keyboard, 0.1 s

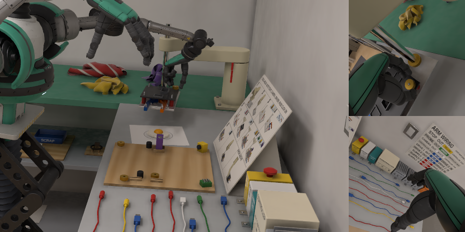R -94 257 1175, 0 100 0, 100 0 -7, 96, tips 15 -12 123, 21 106 124, 4 106 125, -13 107 122, -28 104 102. L 51 576 2198, 1 100 0, 81 -1 -59, 33, tips 15 -23 125, 24 -71 126, 6 -71 125, -10 -40 66, -21 -39 59. Base. Camera 713, 2 31 95, 100 -8 0

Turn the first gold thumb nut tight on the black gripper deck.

L> q7
